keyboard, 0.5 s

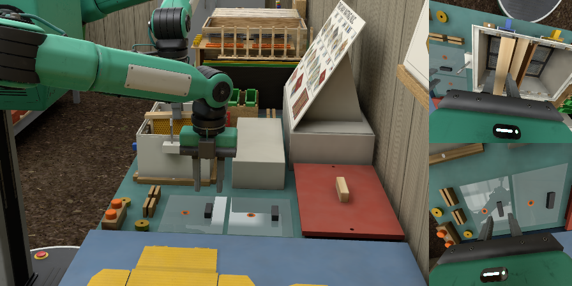R -12 493 1025, -1 100 1, 100 1 -9, 34. L -87 411 1256, 6 100 0, 9 0 100, 24. Base. Camera 1344, 0 36 93, 100 0 0

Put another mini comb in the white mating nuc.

L> a4 f23 j1 x6
